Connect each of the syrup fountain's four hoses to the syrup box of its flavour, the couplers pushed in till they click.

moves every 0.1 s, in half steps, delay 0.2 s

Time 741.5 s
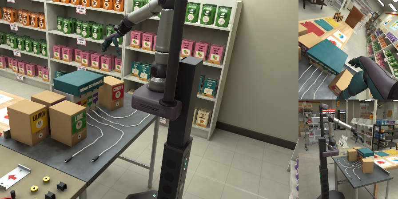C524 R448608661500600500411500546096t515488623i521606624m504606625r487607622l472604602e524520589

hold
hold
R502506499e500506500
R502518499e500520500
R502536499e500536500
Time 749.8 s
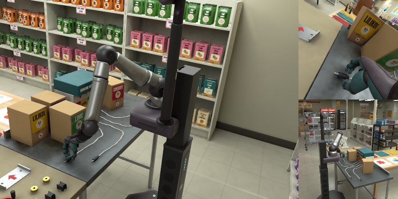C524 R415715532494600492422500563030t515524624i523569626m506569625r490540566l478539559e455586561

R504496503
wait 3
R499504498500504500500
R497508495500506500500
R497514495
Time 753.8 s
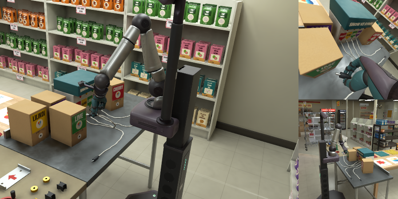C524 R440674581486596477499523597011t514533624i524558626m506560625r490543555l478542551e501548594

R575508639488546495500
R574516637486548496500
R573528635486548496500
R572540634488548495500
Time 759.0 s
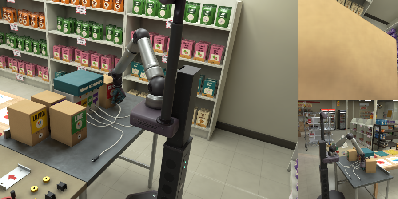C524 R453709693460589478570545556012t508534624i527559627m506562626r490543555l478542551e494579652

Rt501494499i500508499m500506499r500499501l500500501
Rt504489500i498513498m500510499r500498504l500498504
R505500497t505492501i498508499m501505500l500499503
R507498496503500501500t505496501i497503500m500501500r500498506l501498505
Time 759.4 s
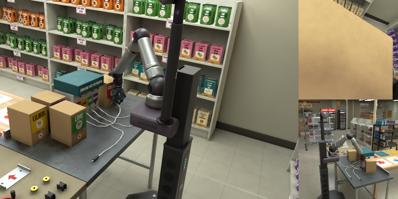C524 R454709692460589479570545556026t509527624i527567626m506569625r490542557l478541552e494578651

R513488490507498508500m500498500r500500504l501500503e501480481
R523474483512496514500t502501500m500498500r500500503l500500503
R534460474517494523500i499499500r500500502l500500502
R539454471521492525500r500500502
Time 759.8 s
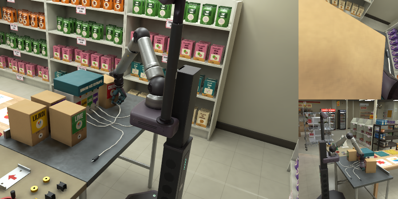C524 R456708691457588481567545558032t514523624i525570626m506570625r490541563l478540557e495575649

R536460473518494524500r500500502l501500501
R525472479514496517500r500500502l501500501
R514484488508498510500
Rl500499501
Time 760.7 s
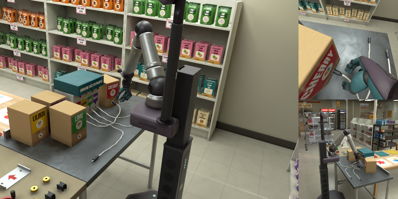C524 R462700686444583490558547567031t515524624i524570626m506570626r490541566l478539559e497566639

R470438397508494489500
R444440380509494488500e465454368
R434442374509494488500
R433442372509492488500
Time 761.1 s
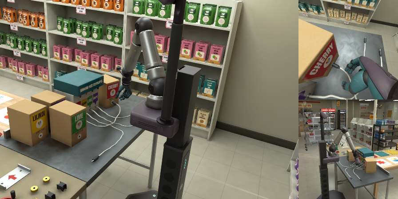C524 R460690673449586491557541571031t515524624i524570626m506570626r490541566l478539559e494556619

R433442372509492488500
R434442374509492488500
R433444375509492488500
R433444375509492488500
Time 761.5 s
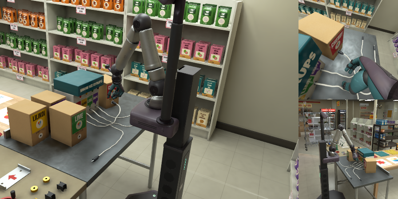C524 R448680650456590495557532576031t515524624i524570626m506570626r490541566l478539559e496551602

R432442373509492488500
R433442372509492488500
R433442372509492488500e483504466
R434444374509492488500e473508467
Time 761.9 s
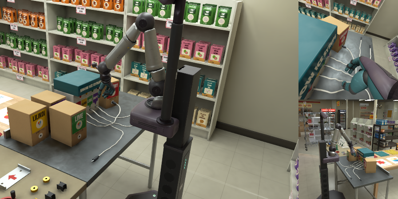C524 R436670628463593499556523580031t515524624i524570626m506570626r490541566l478539559e498549595

R434444374509492488500e464512468
R434444374509494488500
R433442375509494488500
R433444375509492488500
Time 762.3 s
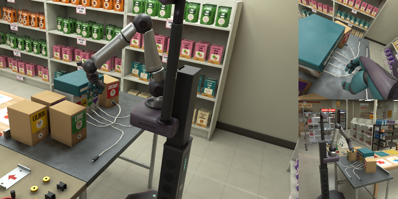C524 R424660605471596504553513584031t515524624i524570626m506570626r490541566l478539559e492551589

R436454378509492488500
R447496397508492489500
R460538424508494489500
R477560458505496493500
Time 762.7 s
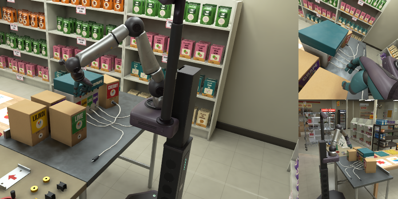C524 R412651583478597509550504586031t515524624i524570626m506570626r490541566l478539559e480557582

R491556484504496495500
R502536499
hold
hold
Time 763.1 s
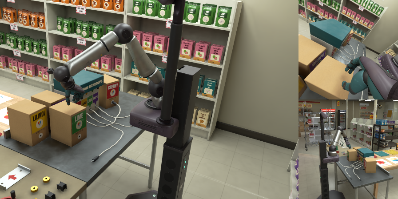C524 R407660575483598512548498588031t515524624i524570626m506570626r490541566l478539559e471563578

hold
hold
hold
hold
R504498503
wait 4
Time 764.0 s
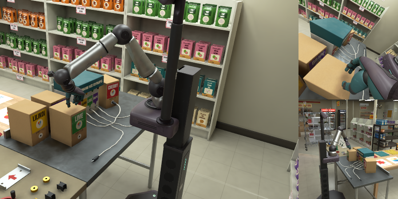C524 R408661576483598511548498588031t515524624i524570626m506570626r490541566l478539559e471564578

Rt500493501i500510500m500504500r500499501
Rt499474501i500530497m500520500r499501515l501499505
Rt498456494i498543491m499536496r496523541l499507530
Rt500451483i497545483m498549486r494564545l494541545
Rt499465482i497530486m498541483r496587520l489579524
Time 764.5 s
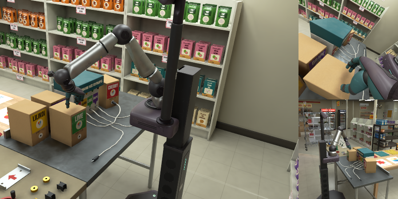C524 R408661576483598511548498588079t514499626i524598623m506589625r489542585l480537569e471564578

Rt501482486i499517489r499567497l491577494
Rr503532489l495545479
Rm500503498r502509495l501514487
R502500503t501499499l501505494e501502493
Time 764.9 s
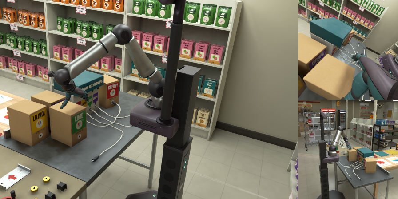C524 R408661576483598511548498588096t514465608i521628608m504629609r485626607l469617593e471564578

R498516505
R498534508
R498548508
R498552508
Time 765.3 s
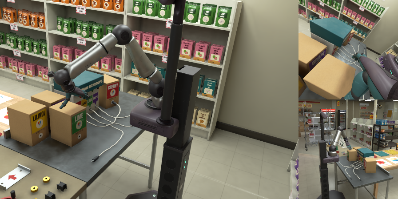C524 R407664576483598512548498588096t515464606i521630607m504630608r487630605l469625583e470565577

R500546504
R503536501
R503520501
hold
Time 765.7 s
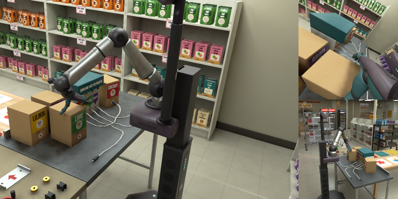C524 R407673577483598512548498588096t515464606i521630607m504630608r487630605l469625583e466568577

R503502501
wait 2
Rt500504504i500495504m500495504r500495504l502496505
Rt500505505i500495505
Rm500495504r500495504l501496505
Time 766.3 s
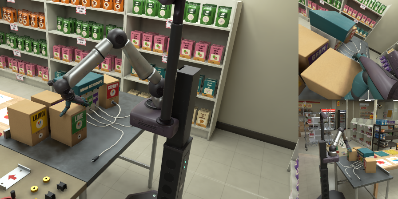C524 R406674577483598512548498588096t515464606i521630607m504630608r487630605l469625583e465569577

Rt500503503i500496504m500495504r500496504l501495505
Rt500502502i500495504m500495504r500496504l501495505
Rt500503502i500494504m500495504r500496504l501496504
Rt500503502i500499501m500495504r500495504l501497503
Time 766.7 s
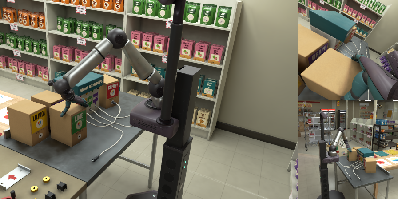C524 R406674577483598511548498588096t515469612i521624613m504623614r487624610l471619591e465569577

Rt500503502m499500500r500494504l500496504
Rt500503502m500501499r500499500l500495504
Rt500504502l500495504
R502500499t500504503l500495504
Rt500504503
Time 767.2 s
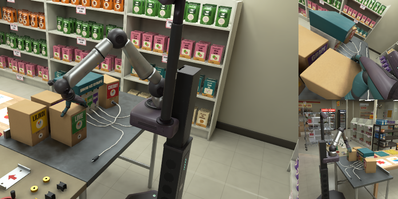C524 R407674577483598512548498588096t515474615i521622614m504621616r487621613l472613596e465569577

Rt500503502
Rt500503501l500495503
Rl500490507
Rt500507503i500493503m500497501r500499501l501500500
Rt501525507i499483507m500491503r501496502l501501499
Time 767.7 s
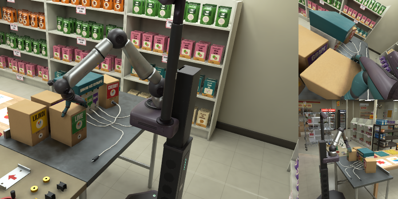C524 R407674577483598512548497588096t515478618i521622614m504622616r487621613l471612597e465569577

Rt503545506i499474508m500486503r501493503
Rt504551504i499472508m500485503r500492503l500499501
Rt503549504i499471509m500484504r500492503
Rl499498501
Rr501491503
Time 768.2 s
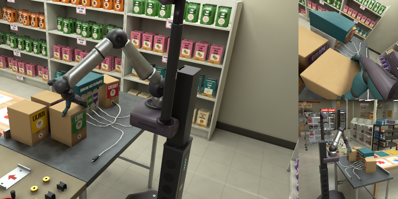C524 R407674577483598512548497588096t516485619i521620615m504620616r487620613l472612597e465569576

Rt502546503l500497502
hold
hold
hold
R501492502
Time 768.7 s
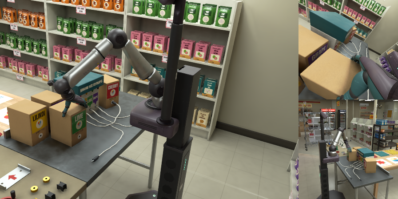C524 R407673577483598512547497588096t516485620i521620615m504619617r487619613l471611597e465569576

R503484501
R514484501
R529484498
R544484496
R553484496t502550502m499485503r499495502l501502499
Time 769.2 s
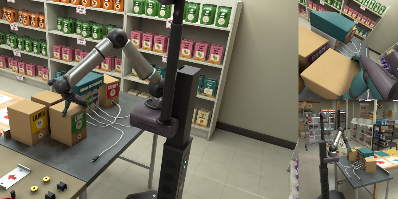C524 R407673577483598512547498588096t517485621i522619616m504619617r488619613l471610598e467568577

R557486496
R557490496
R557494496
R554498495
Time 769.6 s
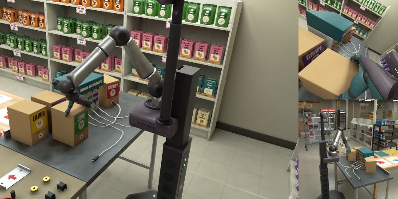C524 R414672576482598512546498589096t521484621i524618617m505619617r488619613l472612597e471564577

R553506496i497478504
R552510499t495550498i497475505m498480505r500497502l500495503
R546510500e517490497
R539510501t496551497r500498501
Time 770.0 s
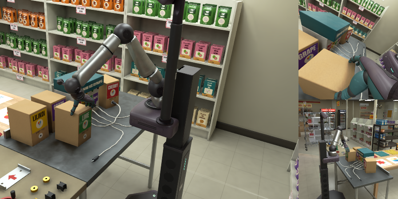C524 R420670575482597513546496589096t523491623i525608621m508619617r487614615l472612597e475561577

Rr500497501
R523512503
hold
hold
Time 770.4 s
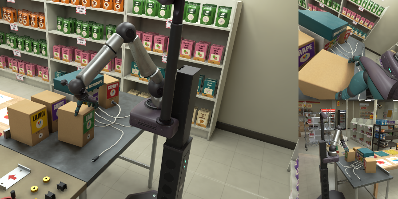C524 R424670574482597514545496589096t520493624i525607622m509621618r487612617l472607600e477560576

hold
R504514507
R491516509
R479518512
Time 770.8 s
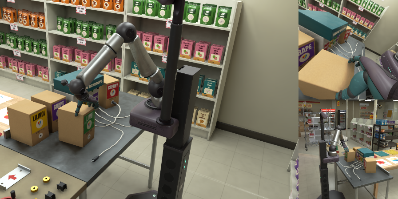C524 R424670574481597514545496589096t520492624i525606622m509620618r488611617l472607600e477560576

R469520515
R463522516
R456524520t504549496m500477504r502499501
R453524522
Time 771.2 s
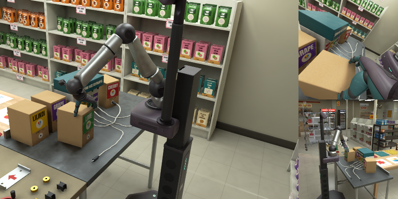C524 R421670573483597514547496588096t512493623i521606622m503622618r485612617l472607600e473563576

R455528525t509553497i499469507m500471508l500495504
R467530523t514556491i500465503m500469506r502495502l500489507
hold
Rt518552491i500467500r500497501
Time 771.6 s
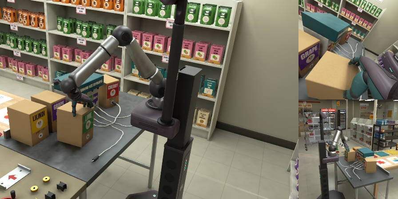C524 R415669574485598515548494588087t498505623i519601626m503614620r487612618l472605602e470565576

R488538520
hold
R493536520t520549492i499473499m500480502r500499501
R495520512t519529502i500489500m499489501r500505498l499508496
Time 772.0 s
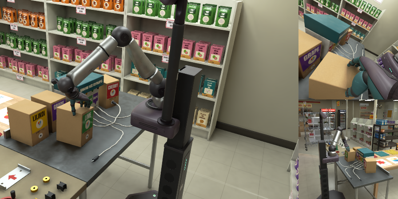C524 R414668574485598516548493588077t495508623i521593627m505606623r488608619l472596607e469566576

R498500505t518490502i500518492m499510494r500516491l498520487
R500482504t518462488i500533483m499520489r500519488l498526479
R502462508t514457480i500534483m499527485l499519484
R506440503t507468477i500522487m500517490r500509493
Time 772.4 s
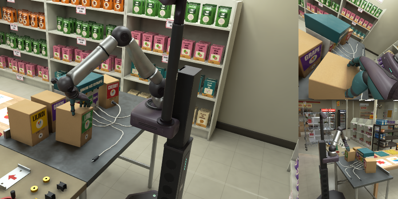C524 R413668574484598514548495588090t504499624i521600623m504609620r487618614l471610599e471565577

R506434499t502484488l499505494
R503444498t503491493m500501499
R503458501t501498498
R503476501
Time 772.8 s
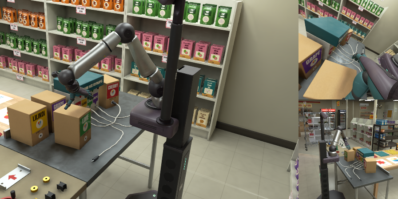C524 R413658575483598512548498588096t514464606i521630607m504631608r487630605l469624584e476560579

hold
hold
Rt500501500
R503500501
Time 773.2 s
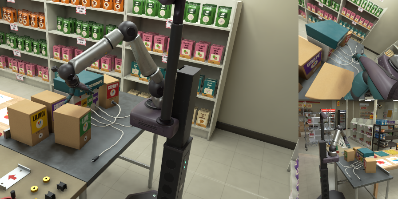C524 R413654574483598511548498588096t515463606i521630607m504630608r487631604l469625583e477559579

hold
hold
R503500501
hold
R503500501
hold
R503500501
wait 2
R510518497498492501500
R514540492498484501500
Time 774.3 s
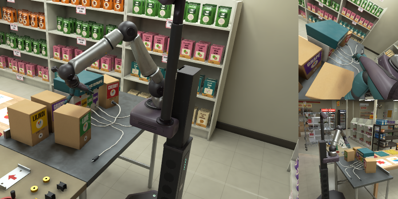C524 R413654574483598511548498588096t515464606i521630607m504630608r487631604l469625583e477559579

R520560487497476502500e498502488
R522568486497474502500
R519568489498480501500
R513562495498488501500
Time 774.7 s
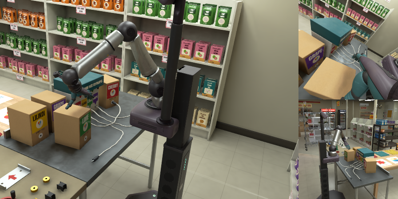C524 R415663572481598508537500593096t515464606i521630607m504630608r487631604l469625583e477560578

R506550499
R504538500
R504522500
R503510501
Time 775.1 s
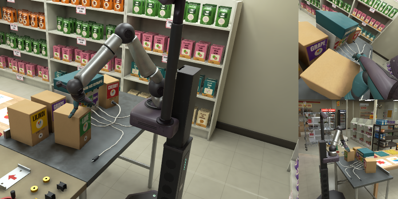C524 R416673571480598506532501595096t515464606i521630607m504630608r487631604l469625583e474562577

hold
hold
hold
Rt500504505i500494505m500495504r500495504l502496505
hold
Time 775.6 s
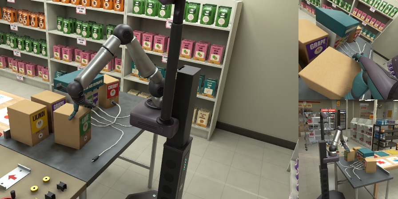C524 R417675571480598506532501595096t515464606i521630607m504630608r487631604l469625583e473563576

Ri500494505m500496504r500495504l501496505
Rt500503503i500494505m500496504r500496504l501495505
Rt500503502i500494504m500496504r500496504l501495505
Rt500503502i500499500m500495504r500495504l501496504
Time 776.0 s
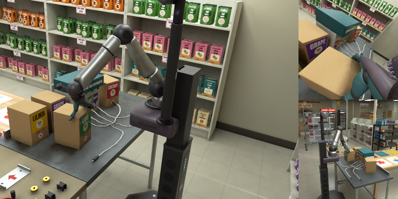C524 R417675571480598506532501595096t515468611i521624613m504625613r488625609l471620590e473563576

R502500499500498500500t500503502m500495504r500494504l501496503
R502500499t500503502m500495503r500494504l500496504
Rt500503502m500499500r500499500l500496504
Rt500504502r500500499l500496504
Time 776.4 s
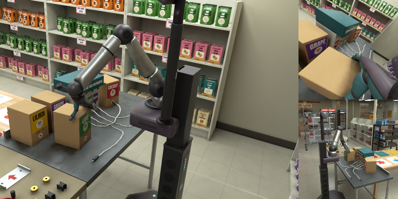C524 R417675571480598506531500595096t515472614i521623613m504620617r487621613l472614595e473563576

Rt500504502l500495504
Rt500504502l501492506
Rt500503502r500501500l501492505
hold
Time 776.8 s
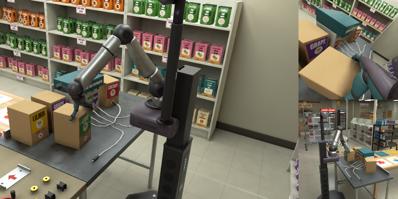C524 R417675571480598506531500595096t515477616i521623613m504621616r487621612l471608600e473563576

Rt500507503i500496502m500497501r500499501l501509493
Rt501526507i499486506m500491502r500495502l501511492
Rt503545507i499476509m500485504r501492504
Rt503549505i499474509m500483504r501492504l501499500
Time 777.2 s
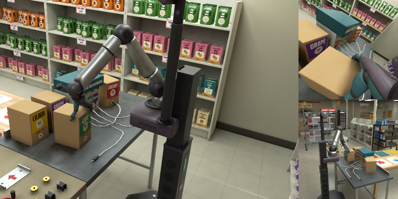C524 R417675571480598506531501595096t515482619i521622613m504620616r487622612l471612597e473563576

Rm500483504r501493503l500494504
Rr500492503
Rm501482504l500498502
Rt502545504
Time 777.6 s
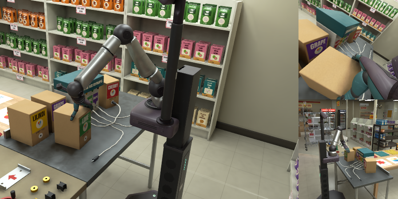C524 R417675571480598506531500595096t516485619i521621614m504620617r487620613l471609598e473563576

hold
hold
hold
hold
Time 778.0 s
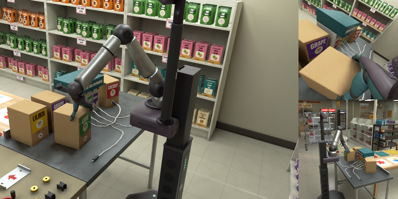C524 R417675571480598506531500595096t516486620i521621614m504620617r487620613l471609599e473563576

R502492503
R504486503t500545503i500475508r501494503l501499501
R513484499
R523484496
R534486495
R542486493t503550502m499484503l500505496
